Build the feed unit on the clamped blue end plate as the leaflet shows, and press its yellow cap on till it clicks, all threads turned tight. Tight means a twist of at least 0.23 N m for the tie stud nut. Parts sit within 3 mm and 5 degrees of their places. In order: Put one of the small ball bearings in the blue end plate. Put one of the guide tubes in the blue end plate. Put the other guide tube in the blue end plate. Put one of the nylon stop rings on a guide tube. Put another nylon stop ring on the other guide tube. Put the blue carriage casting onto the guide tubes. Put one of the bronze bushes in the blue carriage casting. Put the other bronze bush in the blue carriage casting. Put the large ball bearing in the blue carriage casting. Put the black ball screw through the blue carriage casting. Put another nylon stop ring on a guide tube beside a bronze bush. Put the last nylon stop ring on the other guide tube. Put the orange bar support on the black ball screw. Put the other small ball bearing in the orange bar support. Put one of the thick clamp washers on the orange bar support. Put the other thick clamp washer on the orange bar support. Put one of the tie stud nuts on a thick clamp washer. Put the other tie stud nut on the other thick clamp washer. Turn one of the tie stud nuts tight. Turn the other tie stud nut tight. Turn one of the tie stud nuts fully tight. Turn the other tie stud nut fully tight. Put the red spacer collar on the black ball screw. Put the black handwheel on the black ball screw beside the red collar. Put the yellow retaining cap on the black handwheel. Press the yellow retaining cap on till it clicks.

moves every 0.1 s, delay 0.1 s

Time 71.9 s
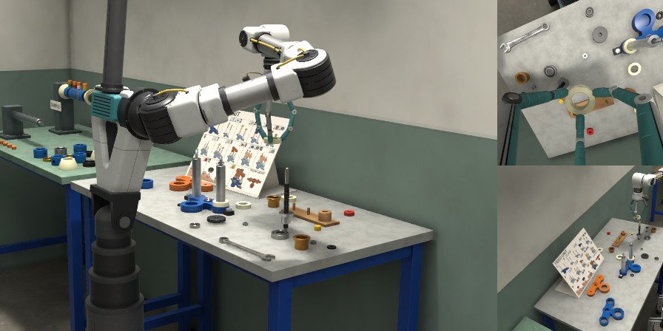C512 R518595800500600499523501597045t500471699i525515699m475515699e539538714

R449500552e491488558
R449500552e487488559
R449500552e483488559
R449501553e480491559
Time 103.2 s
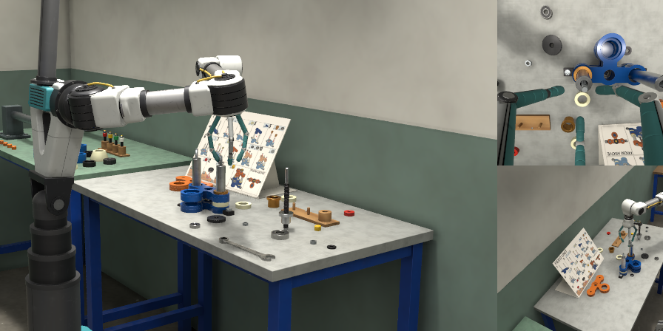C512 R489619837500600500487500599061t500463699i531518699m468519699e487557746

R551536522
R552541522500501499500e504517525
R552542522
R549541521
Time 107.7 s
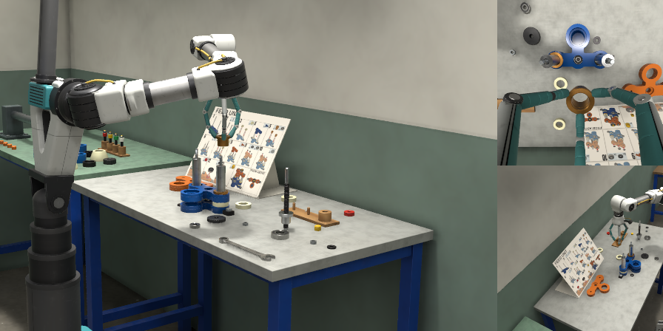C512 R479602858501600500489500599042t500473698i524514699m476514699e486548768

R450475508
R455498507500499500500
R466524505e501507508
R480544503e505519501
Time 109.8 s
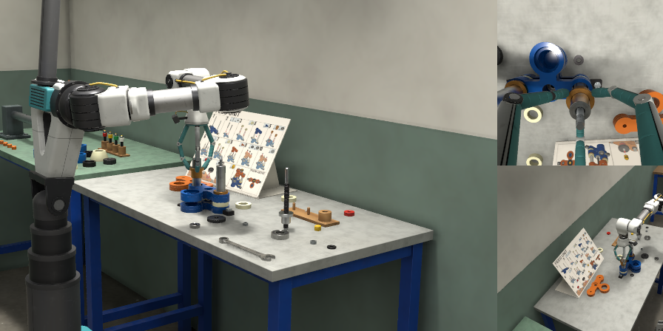C512 R460633861500600500488500599042t500473698i524514699m476514699e488560775

R499519500
R498516500
R499511500
hold
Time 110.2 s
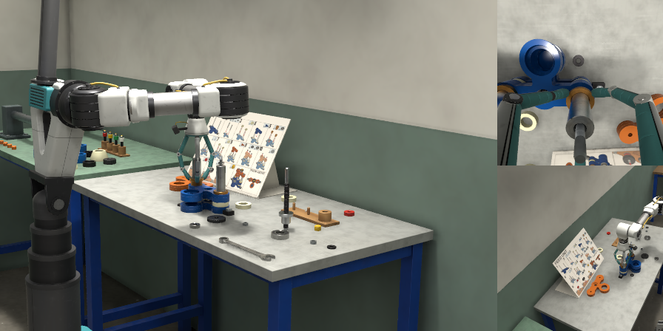C512 R460641861500600500488500599042t500473698i524514699m476514699e488564775

hold
hold
hold
R498500501t500505499i491495498m508496498
Rt500501500i500500501m500500501
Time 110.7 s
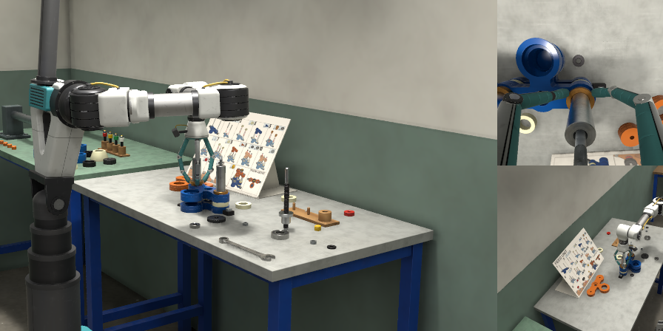C512 R460643861500600500488500599042t500473698i524514699m476514699e488565774

Rt500499500i501500500m499500500
R499496500t500499500i501501500m499501500
R499486499t500498500i501501499m499501499
R500473498t500497500i502502500m498502500
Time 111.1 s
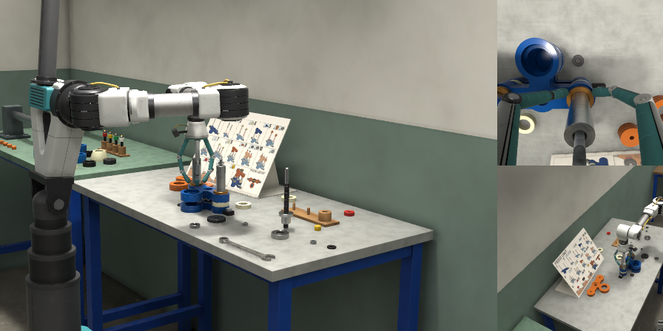C512 R460643861500600500488500599046t500471699i525515699m475515699e488565775

R502456495t500491500i508504500m492504500
R504443492t500492501e498470489
R506435489e497465485
R508433486t500498500
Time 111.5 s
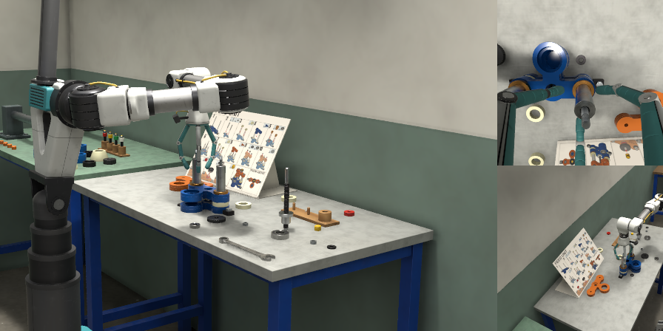C512 R461629860500600500488500599062t500462699i533519699m468519699e488559773

R511438482t500499500
R516447476
R523463465
R530478454
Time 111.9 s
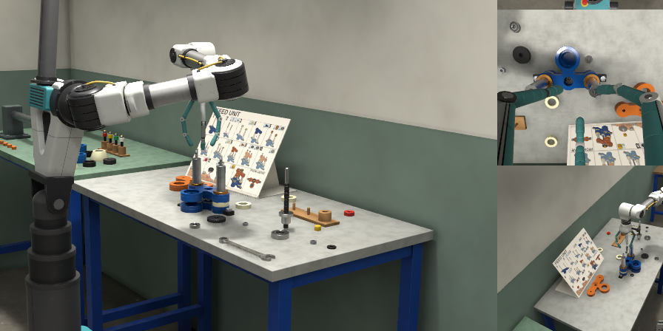C512 R466609853500600501488500599064t500461699i533519699m467519699e487549766

R535490446
R538495443e494508440
R538497443
R538497443
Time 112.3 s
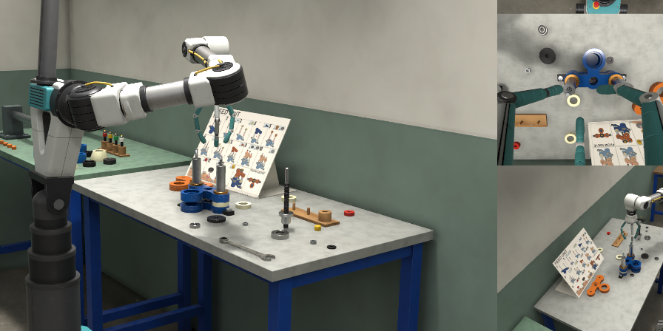C512 R478605835500600501488499599064t500461699i533519699m467519699e486550748

R538498443
R539498443
R538498443499501499500
R538497443e482510455
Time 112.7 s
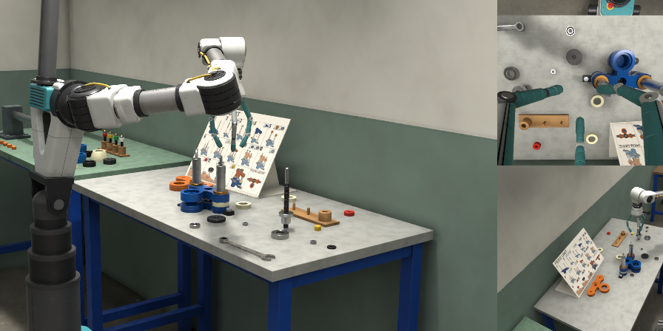C512 R491605816500600501488499599064t500461699i533519699m467519699e482554730

R538497442
R538496442
R538497442
R538497443
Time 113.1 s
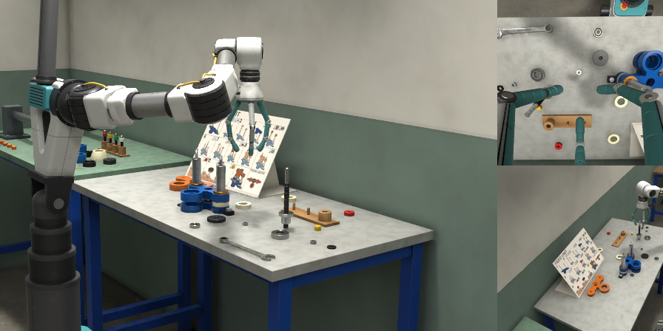C512 R505604797500600500488500599064t500461699i533519699m467519699e476557715

R538499444
R536503446
R530518454
R523535465
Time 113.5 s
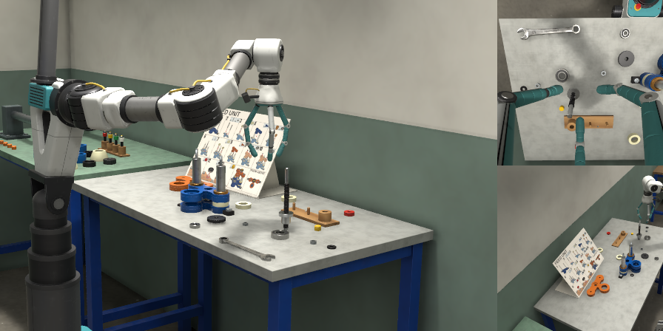C512 R518605778500600500488500599064t500461699i533519699m467519699e470561706

R515551476
R509561484
R506566489
R505567491
